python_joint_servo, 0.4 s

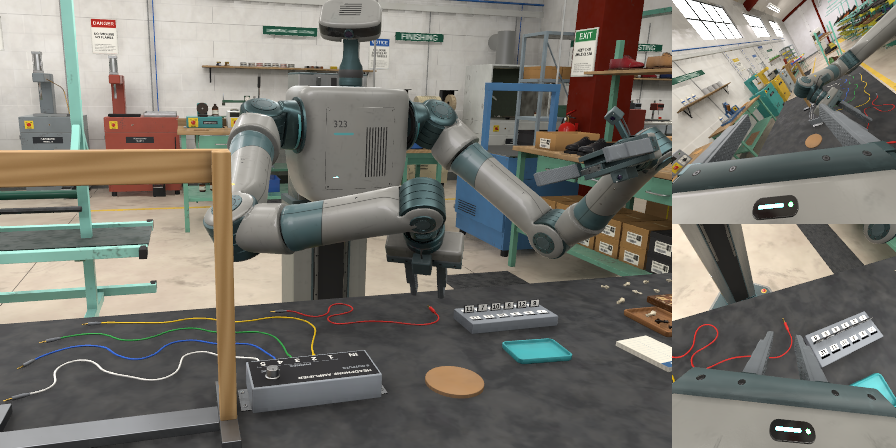R joints 65 23 -61 84 -74 101 -80, 541 -35 71, -52 40 -76, 61 79 0, 40. L joints 46 25 -3 94 -78 79 -64, 681 155 318, 23 -97 -7, -89 -18 -42, 128. Torso joints 638. Camera 1429 -586 439, -90 36 -23, 37 93 2
right.servo_j([1.141, 0.402, -1.073, 1.471, -1.284, 1.764, -1.402])
right.gripper.move(0.040)
left.servo_j([0.803, 0.442, -0.060, 1.649, -1.359, 1.385, -1.121])
left.gripper.move(0.128)
torso.move(0.638)

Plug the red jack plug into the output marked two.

right.servo_j([1.292, 0.263, -1.348, 1.279, -1.166, 1.808, -1.751])
